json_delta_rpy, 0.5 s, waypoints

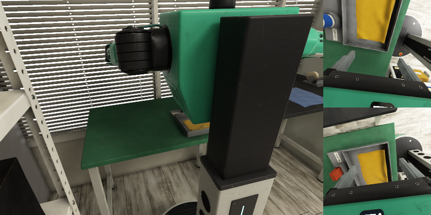R 336 -313 185, -1 0 -100, -100 -3 1, 110. L 329 -37 187, 0 0 -100, -100 -5 0, 110. Base. Camera -468 299 580, 87 -20 -45, -24 -97 -3

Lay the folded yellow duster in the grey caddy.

{"done": true}
